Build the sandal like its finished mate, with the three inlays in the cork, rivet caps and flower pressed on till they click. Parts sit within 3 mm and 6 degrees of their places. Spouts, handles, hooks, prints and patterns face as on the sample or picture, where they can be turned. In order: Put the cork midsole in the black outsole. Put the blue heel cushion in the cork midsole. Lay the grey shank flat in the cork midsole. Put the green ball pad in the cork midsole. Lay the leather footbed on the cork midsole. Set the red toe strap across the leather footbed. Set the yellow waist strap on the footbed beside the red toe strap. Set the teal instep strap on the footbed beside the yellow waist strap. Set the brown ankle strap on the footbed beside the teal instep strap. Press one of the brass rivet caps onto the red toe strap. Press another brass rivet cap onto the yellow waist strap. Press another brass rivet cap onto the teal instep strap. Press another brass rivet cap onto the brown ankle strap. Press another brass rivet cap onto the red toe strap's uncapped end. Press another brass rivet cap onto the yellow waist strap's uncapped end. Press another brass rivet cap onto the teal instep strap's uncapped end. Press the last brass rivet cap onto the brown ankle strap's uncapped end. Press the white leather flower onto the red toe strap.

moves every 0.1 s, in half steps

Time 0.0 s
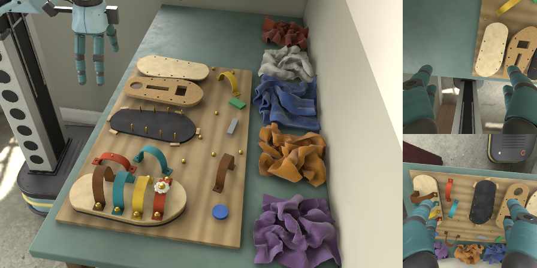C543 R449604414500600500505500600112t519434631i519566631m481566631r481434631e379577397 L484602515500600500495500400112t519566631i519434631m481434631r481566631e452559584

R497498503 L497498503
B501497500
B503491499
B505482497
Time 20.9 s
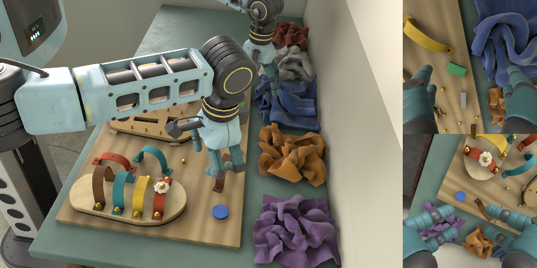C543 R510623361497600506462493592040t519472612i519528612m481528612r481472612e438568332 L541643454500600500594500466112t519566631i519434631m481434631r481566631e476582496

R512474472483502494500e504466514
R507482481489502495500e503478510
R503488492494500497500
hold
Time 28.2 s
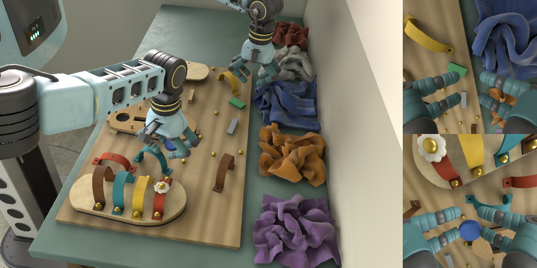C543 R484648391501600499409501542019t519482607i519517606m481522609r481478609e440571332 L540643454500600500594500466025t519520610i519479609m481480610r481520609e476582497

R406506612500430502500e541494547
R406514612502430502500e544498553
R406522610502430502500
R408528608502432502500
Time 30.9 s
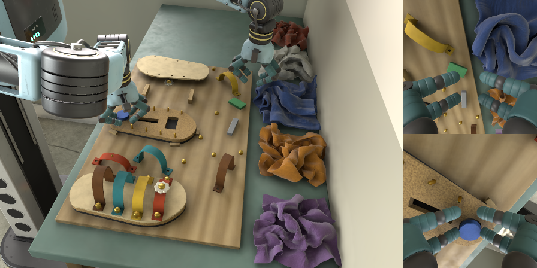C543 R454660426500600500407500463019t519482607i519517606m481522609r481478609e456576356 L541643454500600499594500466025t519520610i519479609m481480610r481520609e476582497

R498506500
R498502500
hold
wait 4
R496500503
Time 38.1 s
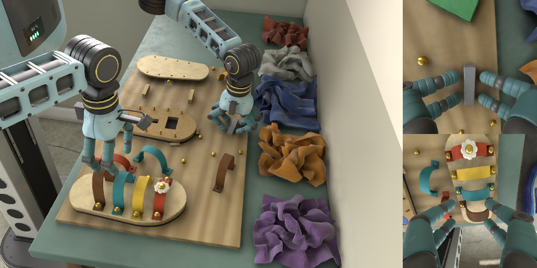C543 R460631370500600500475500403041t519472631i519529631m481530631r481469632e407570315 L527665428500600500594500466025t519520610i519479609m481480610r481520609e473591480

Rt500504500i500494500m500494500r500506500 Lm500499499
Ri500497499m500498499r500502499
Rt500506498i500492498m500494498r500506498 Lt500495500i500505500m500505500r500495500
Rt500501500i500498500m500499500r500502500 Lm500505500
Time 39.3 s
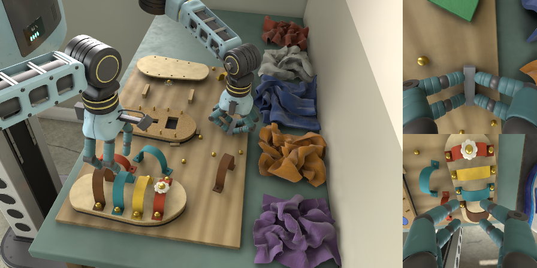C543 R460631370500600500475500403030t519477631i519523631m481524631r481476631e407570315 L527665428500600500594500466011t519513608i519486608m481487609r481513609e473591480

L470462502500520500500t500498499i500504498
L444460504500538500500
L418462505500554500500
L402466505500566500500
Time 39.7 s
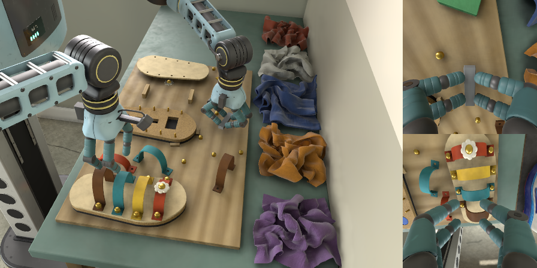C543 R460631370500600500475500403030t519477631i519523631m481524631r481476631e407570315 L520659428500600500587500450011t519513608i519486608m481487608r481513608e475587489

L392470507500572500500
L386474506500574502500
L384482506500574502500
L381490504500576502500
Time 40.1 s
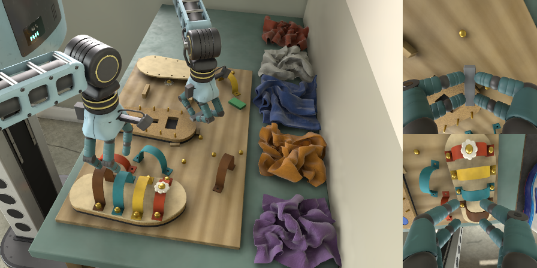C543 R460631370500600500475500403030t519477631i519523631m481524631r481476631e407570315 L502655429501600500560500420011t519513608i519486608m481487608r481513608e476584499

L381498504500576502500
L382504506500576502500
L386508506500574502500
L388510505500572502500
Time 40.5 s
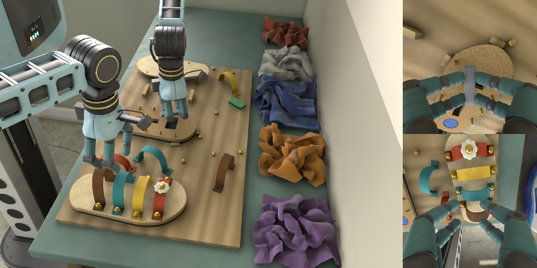C543 R460631370500600500475500403030t519477631i519523631m481524631r481476631e407570315 L484655429501600500522500403011t519513608i519486608m481487608r481513608e476583504

L400512504500566502500
L416512504500556502500
L438512505500540502500
L464514503
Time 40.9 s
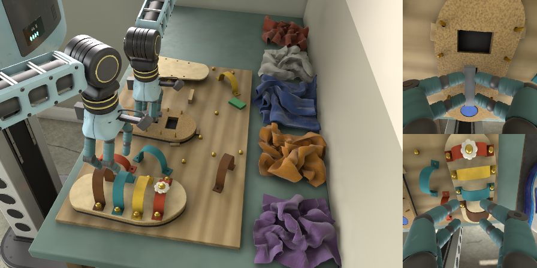C543 R460631370500600500475500403030t519477631i519523631m481524631r481476631e407570315 L470657430501600500490500401011t519513608i519486608m481487608r481513608e476584504

L482514502500510502500
hold
hold
hold
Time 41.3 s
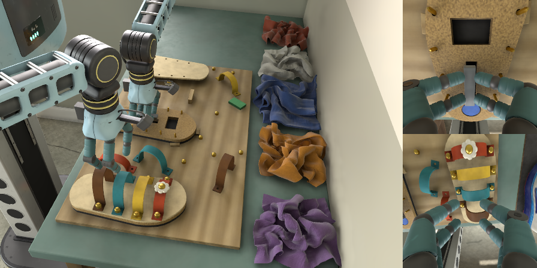C543 R460631370500600500475500403030t519477631i519523631m481524631r481476631e407570315 L468659430500600500485500401011t519513608i519486608m481487608r481513608e476585503

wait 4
L500498502
hold
hold
L500502500
L500506500
L500510500
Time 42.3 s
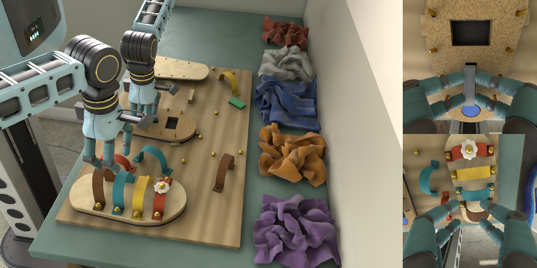C543 R460631370500600500475500403030t519477631i519523631m481524631r481476631e407570315 L468659430500600500486500401011t519513608i519486608m481487608r481513608e476585503

L500510500
hold
hold
hold
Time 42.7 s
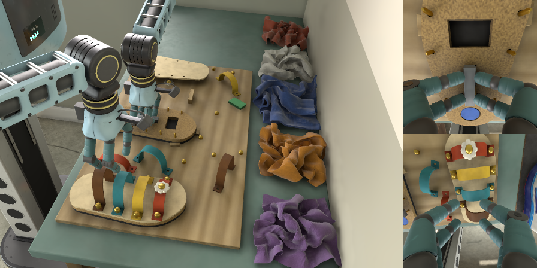C543 R460631370500600500475500403030t519477631i519523631m481524631r481476631e407570315 L468661429500600500486500401011t519513608i519486608m481487608r481513608e476585503

L498500502
hold
hold
L496500503
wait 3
Li500503498m500503498r500497498
Lt500499500i500501500m500501500r500499500
Lt500501500i500499500m500499500r500501500
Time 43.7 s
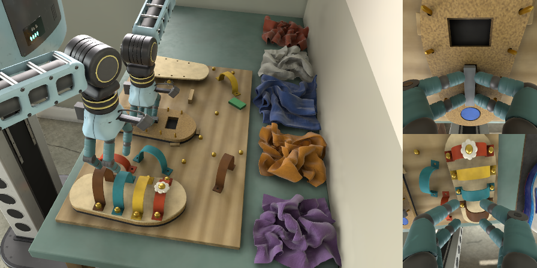C543 R460631370500600500475500403030t519477631i519523631m481524631r481476631e407570315 L468661429500600500486500401011t519513608i519486609m481486608r481514609e476586503

Lt500503500i500497500m500497500r500503500
Lt500503500i500497500m500497500r500503500
hold
hold
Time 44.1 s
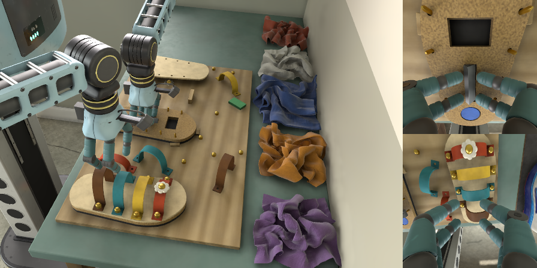C543 R460631370500600500475500403030t519477631i519523631m481524631r481476631e407570315 L468661429500600500486500401017t519516609i519483609m481484609r481516609e476586503

Lr500501500
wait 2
Li500501500m500501500r500499500
Lt500498499i500504498m500504498r500496498
Lt500497499i500505498m500505498r500495498
Lt500497499i500504498m500504498
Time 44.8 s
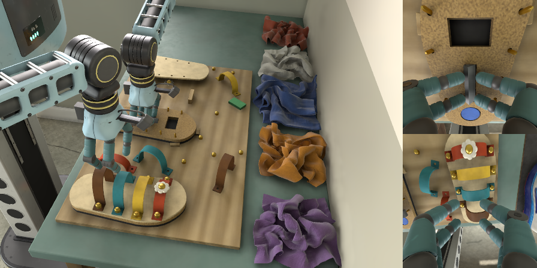C543 R460631370500600500475500403030t519477631i519523631m481524631r481476631e407570315 L468661429500600500486500401012t519514608i519486607m481487607r481514607e476586503

Lt500497499i500503499m500503499r500497499
Lt500500501i500499501m500500501r500501501
L498498500i500498502m500498502r500502502
L498498498
hold
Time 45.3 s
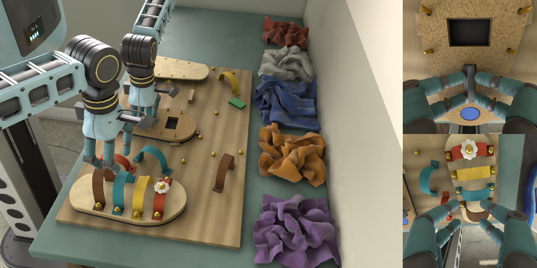C543 R460631370500600500475500403030t519477631i519523631m481524631r481476631e407570315 L468661429500600500486500401012t519514609i519486608m481487608r481514608e476586502

L498500498m500499501
L498500498
hold
hold
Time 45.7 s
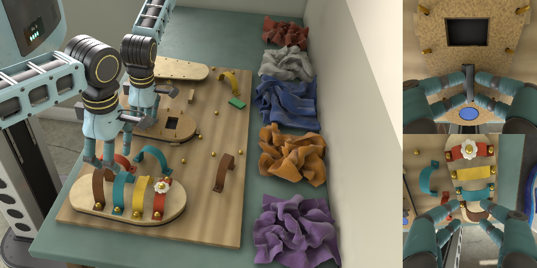C543 R460631370500600500475500403030t519477631i519523631m481524631r481476631e407570315 L468661429500600500486500401012t519514609i519486609m481486609r481514609e476586502

hold
L498500500
L498500498
L498502498
L498502498
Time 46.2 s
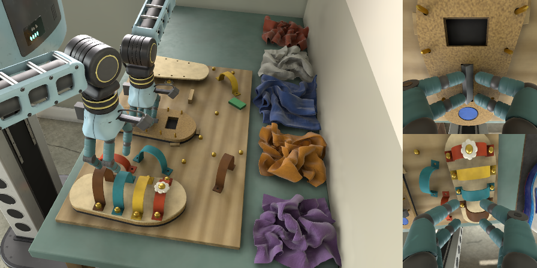C543 R460631370500600500475500403030t519477631i519523631m481524631r481476631e407570315 L468661428500600500486500401012t519514609i519486609m481486609r481514609e476586502

L498504498
Li500500501
hold
Lt500501501r500500501
Li500501501
hold
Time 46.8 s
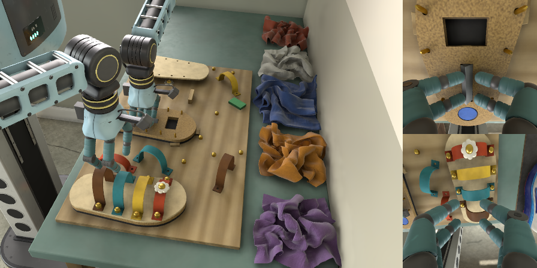C543 R460631370500600500475500403030t519477631i519523631m481524631r481476631e407570315 L468661428500600500486500401012t519514609i519486609m481486609r481514609e476586501

L498502502m500500501
L499502504
L499500506
L499498508
L499494508t500500501r500501501
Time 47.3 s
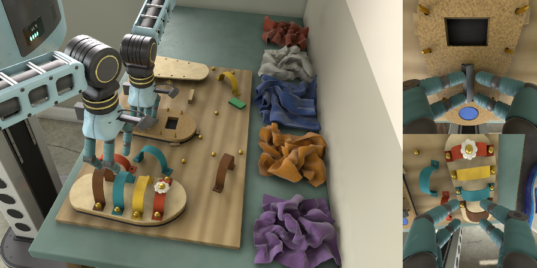C543 R460631370500600500475500403030t519477631i519523631m481524631r481476631e407570315 L468660429500600500486500401012t519515609i519486609m481486609r481514609e476586502

L499486506
L498482502r500500499
L498486502t500500499m500500499r500500499
hold
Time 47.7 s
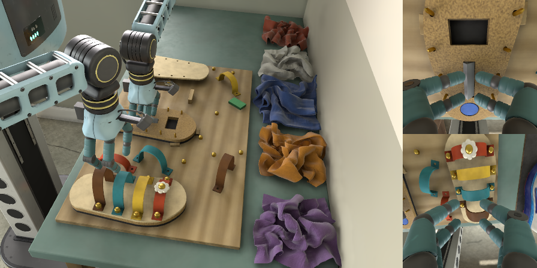C543 R460631370500600500475500403030t519477631i519523631m481524631r481476631e407570315 L468658429500600500486500401012t519514609i519486610m481486609r481514609e476585503

hold
hold
L498498498t500495500i500504499m500505500r500495500
L497498496
L497500494t500499500i500501499m500501500r500499500
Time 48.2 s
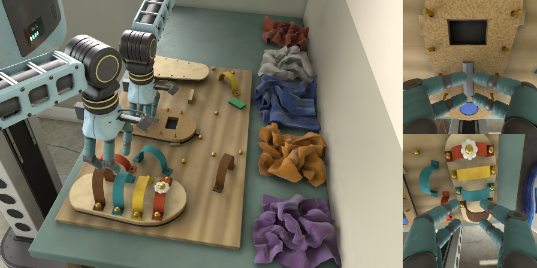C543 R460631370500600500475500403030t519477631i519523631m481524631r481476631e407570315 L468658428500600500486500401005t519510609i519489609m481489609r481511609e476584502

L497500494t500498499i500504498m500503498r500497498
L497502496t500499500i500500501m500500501r500500501
L498506500t500498499i500502499m500503499r500497499
L498508502t500497499i500504498m500504498r500496498
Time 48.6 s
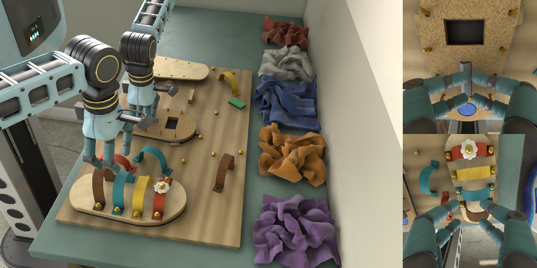C543 R460631370500600500475500403030t519477631i519523631m481524631r481476631e407570315 L468659428500600500486500401003t519509608i519491608m481491608r481509608e476585501

L499508504t500500501i500500501m500500501r500499501
L501508506i500499501m500499501r500501501
L501508506t500501501
L499508506
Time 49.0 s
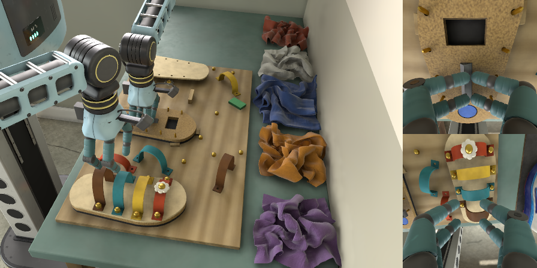C543 R460631370500600500475500403030t519477631i519523631m481524631r481476631e407570315 L468660428500600500486500401000t519509609i519493607m481493607r481509609e476585502

L499508506i500498503m500498503
L499508506i500497503m500497503
Li500496504m500496504
Lm500495505
Li500495505
Li500494506m500494506
hold
Li500493506m500493506
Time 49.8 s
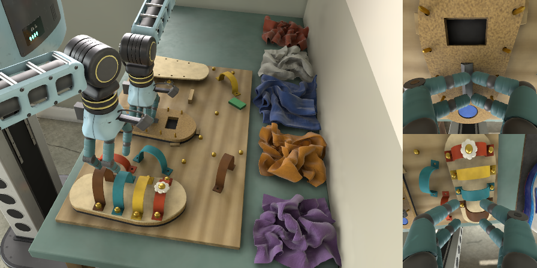C543 R460631370500600500475500403030t519477631i519523631m481524631r481476631e407570315 L468660428500600500486500401001t519509609i519493607m481493607r481509609e476585502

Li500493506m500493506
Li500493507m500492507
Li500492507
Lm500492507
Lm500492507
Li500492507m500491507
hold
Li500492507m500491507
Li500491507
Lm500491507
hold
hold
Li500491507m500491508
hold
Lm500490508
L501512506i500491507
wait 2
L501512510
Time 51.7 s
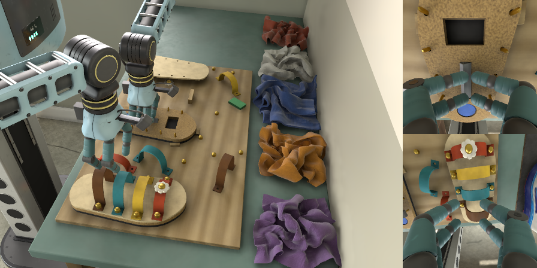C543 R460631370501600500475500403030t519477631i519523631m481524631r481476631e407570315 L468659428500600500486500401003t519509609i519491609m481491609r481509609e476585502

L502514512
L502514516
L502514516
L502514516
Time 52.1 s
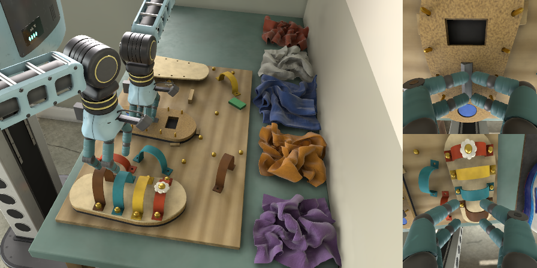C543 R460631370501600500475500403030t519477631i519523631m481524631r481476631e407570315 L468659429500600500486500401002t519509609i519491609m481491609r481509609e476585503

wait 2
Lm500489508
Li500490508m500488508
hold
L499510508i500489508
L499504504
L499494504m500487508
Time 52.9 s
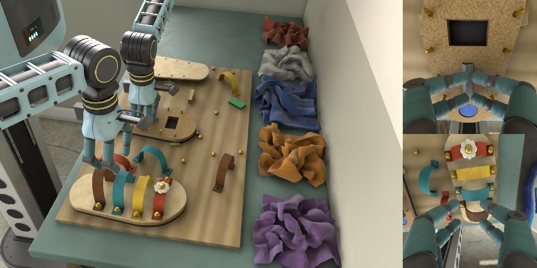C543 R460631370500600500475500403030t519477631i519523631m481524631r481476631e408570315 L468659429500600500486500401002t519509609i519491609m481491609r481509609e476585503

L499484504
L499468504i500495503m500497502
L496450501i500505496m500507495
L496446501i500508494m500509494
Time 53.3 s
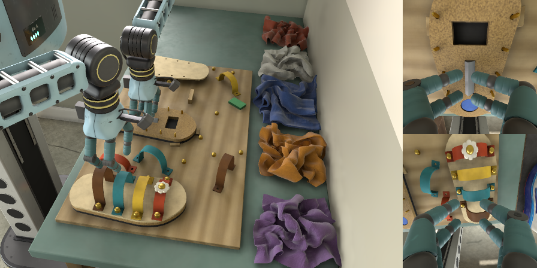C543 R460631370500600500475500403030t519477631i519523631m481524631r481476631e407570315 L468655430500600500486500401009t519509609i519484614m481484614r481509609e476583504

L496452501m500507495
L498464502i500504497
hold
L498490502
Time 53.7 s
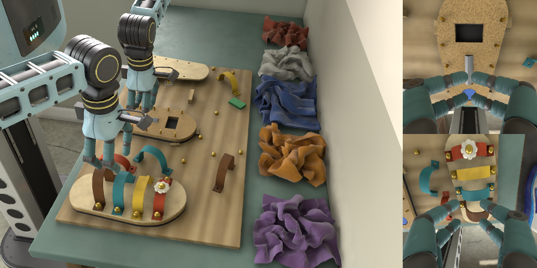C543 R460631370500600500475500403030t519477631i519523631m481524631r481476631e407570315 L468648429500600500486500401003t519509609i519490610m481490609r481509609e476580504

hold
hold
hold
Lr500500501
Lt500506508i500494508m500494508r500506508
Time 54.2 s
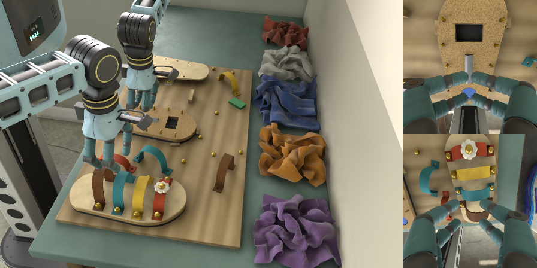C543 R460631370500600500475500403030t519477631i519523631m481524631r481476631e407570315 L468648429500600500486500401003t519509610i519490610m481490610r481510609e476580504

Lt500523519i500477519m500477519r500523519
Lt500543522i500457522m500457522r500543522
Lt500548512i500454514m500455514r500546514
Lr500533505
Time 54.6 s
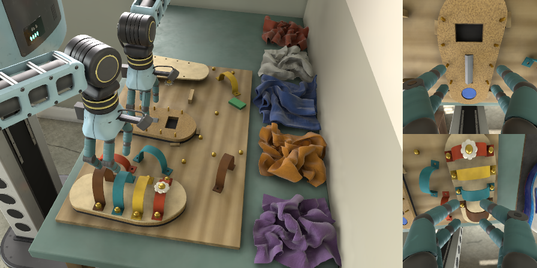C543 R460631370500600500475500403030t519477631i519523631m481524631r481476631e407570315 L468648429500600500486500401091t519556633i519449633m481449633r481551633e476580504

hold
Lt500505499i500491499m500491499r500509499
Lt500502500i500493499m500493499r500506499
L500500502500496500500t500495500i500504499m500505499r500495499
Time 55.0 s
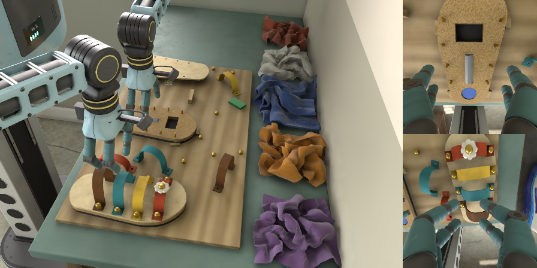C543 R460631370500600500475500403030t519477631i519523631m481524631r481476631e407570315 L468648429500600500486500401112t519565631i519435631m481436631r481564631e476580504

L500498500500480500500t500488500i500511499m500511499r500489499
L498498498500460500500t500488500m500511500r500489500
L497498496500442498500t500489500i500511500m500511500r500489500
L497498494500430498500t500497500i500501500m500502500r500498500
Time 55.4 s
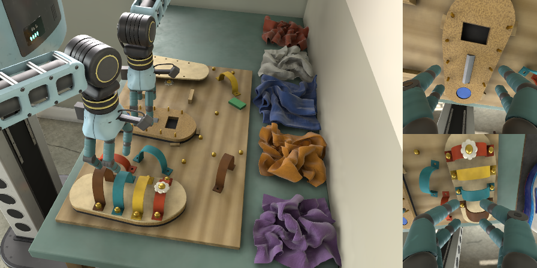C543 R460631370500600500475500403030t519477631i519523631m481524631r481476631e407570315 L468648429500600500508500400086t519551631i519449631m481450631r481551631e476580504

L497498494500424500500t500496501i500507501m500508501r500492501
L497498494500422500500t500496500i500504500m500504500r500496500
L497498494498422500500
L497500494498420500500t500497499i500503499m500502499r500498499
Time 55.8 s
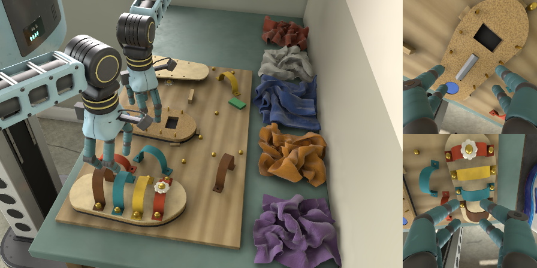C543 R460631370500600500475500403030t519477631i519523631m481524631r481476631e407570315 L468648427500600500550500413078t519547631i519453631m481454632r481547632e476581503

L497500494500420500500t500499500i500503500m500502500r500498500
L497500494500420500500t500495500i500509500m500509500r500491500
L497500494500420500500t500498500i500503500m500503500r500497500
L497502496500420500500t500500499i500499500m500498500r500501500
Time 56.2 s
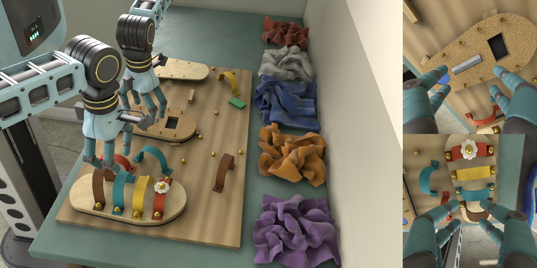C543 R460631370500600500475500403030t519477631i519523631m481524631r481476631e407570315 L468648426500600500583500444069t519544631i519458631m481459631r481542631e476582501

L498504498500422500500t500502500
L498506500500428500500t500501500
L498510500500442500500
L498512500498458500500
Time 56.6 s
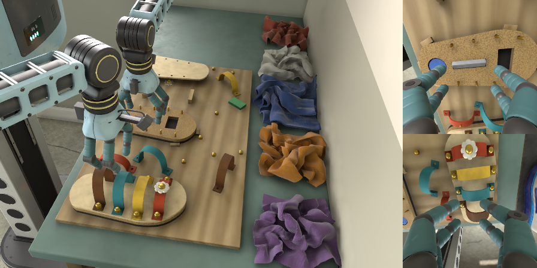C543 R460631370500600500475500403030t519477631i519523631m481524631r481476631e407570315 L467649426500600500598500479074t519545631i519455631m481455631r481544631e476584501

L498510502
hold
L498502502500496498500
hold
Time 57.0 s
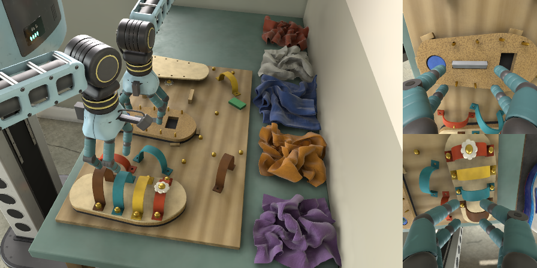C543 R460631370500600500475500403030t519477631i519523631m481524631r481476631e407570315 L467650426500600500599500486074t519545631i519455631m481455631r481545631e476585501

hold
hold
L498508502
L498516502
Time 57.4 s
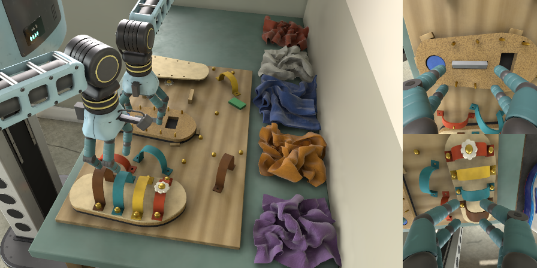C543 R460631370500600500475500403030t519477631i519523631m481524631r481476631e407570315 L467651426501600500599499486074t519545631i519455631m481455631r481545631e476585501

L498522502
L498520502
L498518502
L498514502
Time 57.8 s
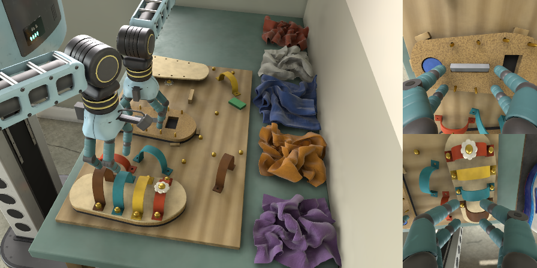C543 R460631370500600500475500403030t519477631i519523631m481524631r481476631e407570315 L467654426500600500599500486074t519545631i519455631m481455631r481545631e476586501

hold
hold
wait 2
Lt500495500i500505500m500504500r500496500
hold
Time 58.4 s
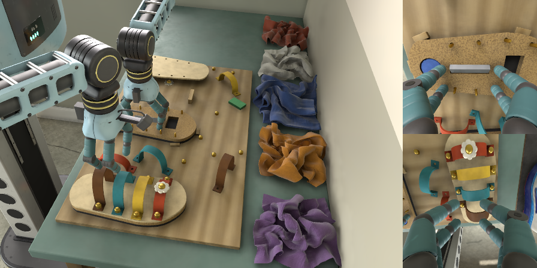C543 R460631370500600500475500403030t519477631i519523631m481524631r481476631e407570315 L467655426501600500599499486072t519544631i519456631m481455631r481544631e476587501

Lt500495500m500504500r500496500
Lt500496500i500505500m500504500r500496500
Lm500504500r500496500
hold
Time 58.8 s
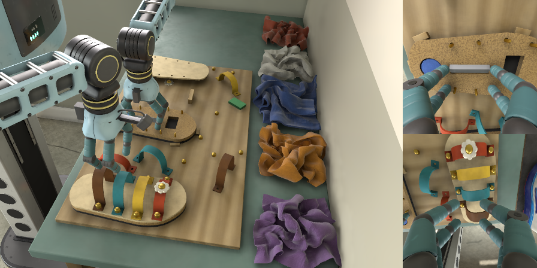C543 R460631370500600500475500403030t519477631i519523631m481524631r481476631e407570315 L467655426501600500599499486062t519539631i519460631m481461631r481539631e476587501

Lt500495499i500508499m500507499r500493499
Lt500492499i500513499m500511499r500489499
Li500512499
Lt500491500i500512499
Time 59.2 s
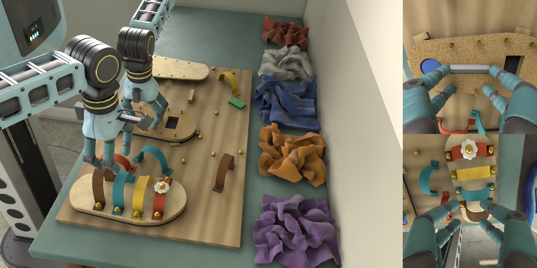C543 R460631370500600500475500403030t519477631i519523631m481524631r481476631e407570315 L467655426501600500599499486060t519538631i519462631m481467631r481529631e476587501

L498498502t500493500i500509499m500501500r500499500
L498496502t500495500i500507499m500499500r500503500
L498492502i500506500m500497500r500505500
L498486502t500496500i500505500r500505500
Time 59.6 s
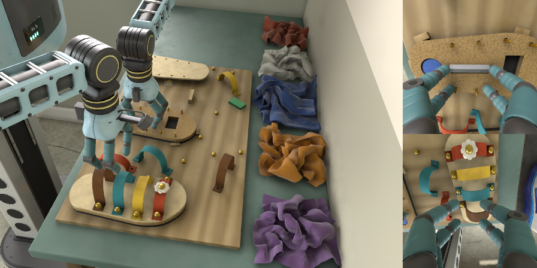C543 R460631370500600500475500403030t519477631i519523631m481524631r481476631e407570315 L467654426501600500599499486060t519537631i519461631m481466631r481531631e476587501

L498480502t500497500i500504500r500504500e502482498
L498476502r500503501e502480498
L498474502m500499500e502482498
Re504494501 L498472502i500504500m500498500r500502500e502490502
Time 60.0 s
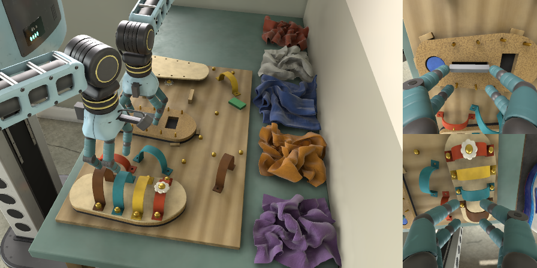C543 R460631370500600500475500403030t519477631i519523631m481524631r481476631e407570315 L467651426501600500599499486061t519538631i519461631m481465631r481535631e476584501

L498474502t500498500e500492502
Le500494500
Lr500501500
hold
